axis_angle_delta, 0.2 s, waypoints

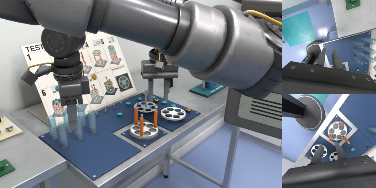R 392 17 110, 0 0 -100, 74 67 0, 38. L 452 331 145, 0 0 -100, 79 -62 0, 21. Base. Camera -13 726 492, 51 -76 -42, -83 -56 1

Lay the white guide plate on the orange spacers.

right position: -0.3 -2.9 0.7; rotation: 0.30 0.76 -0.57 0.1; gripper: 5.5
left position: 0.1 0.0 0.0
base: 0.0 0.0 0.0
